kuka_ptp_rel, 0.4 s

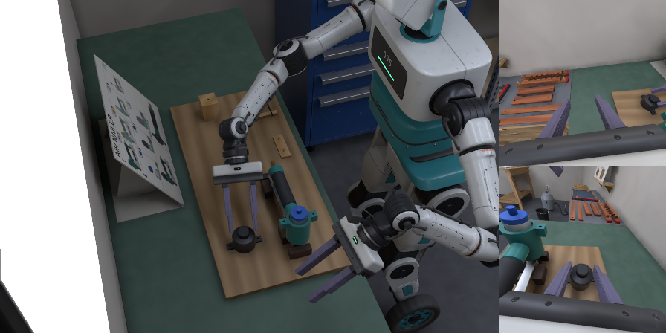R joints 72 -4 -76 43 -73 46 -53, 604 203 86, 14 80 -59, 99 -17 0, 52. L joints 9 63 20 113 59 -77 -166, 531 491 233, 77 5 -64, 6 -100 0, 60. Torso joints 393. Base. Camera 817 1167 1487, -16 -63 -76, -96 27 -3

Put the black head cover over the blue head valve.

R: PTP_REL {A1 -0.45, A2 -1.25, A3 0.39, A4 -2.20, A5 0.40, A6 0.10, A7 -1.63}
R: GRIP(11.5)
